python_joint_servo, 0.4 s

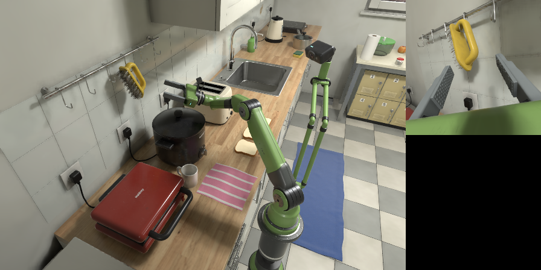R joints 37 47 71 89 100 17, 594 -193 1266, 79 49 37, 48 -87 12, 80. Camera 17 647 1797, 34 -71 -62, -90 -43 0
arm.servo_j([0.647, 0.827, 1.244, 1.545, 1.750, 0.295])
arm.gripper.move(0.080)

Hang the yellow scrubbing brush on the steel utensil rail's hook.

finish()
